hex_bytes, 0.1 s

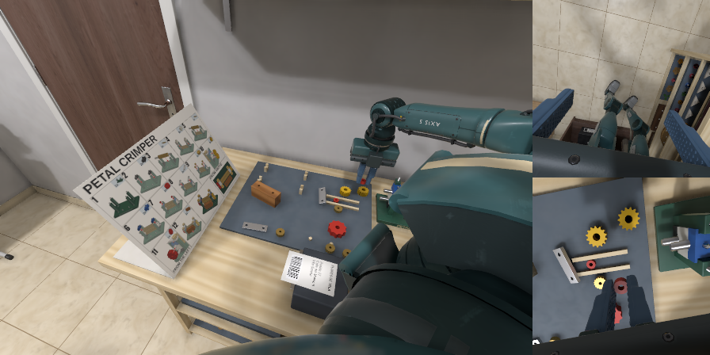R 284 462 524, -1 100 0, 97 1 -26, 15. L -466 287 -59, 0 100 0, 32 0 95, 110. Base. Head -42 41. Camera 586, 0 66 75, 100 0 0

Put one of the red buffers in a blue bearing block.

84E91E7A280380081BFFF800800800800800800000800800800800800
